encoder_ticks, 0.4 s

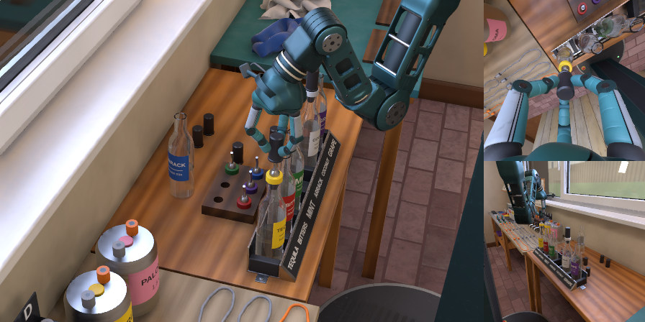R joints -62 15 133 -15 -110 -167, 269 304 305, 0 0 -100, -77 -64 0, 20, tips 0 -18 151, 18 10 152, -14 8 152. Torso joints 738. Base. Camera -208 1405 1174, 36 -71 -60, -88 -46 3
1339,2223,3559,1877,798,142,20,0,-18,151,18,10,152,-14,8,152,738,0,0,2048

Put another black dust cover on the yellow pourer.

1340,2168,3524,1885,886,166,6,1,8,136,-15,-9,127,18,-8,129,738,0,0,2048
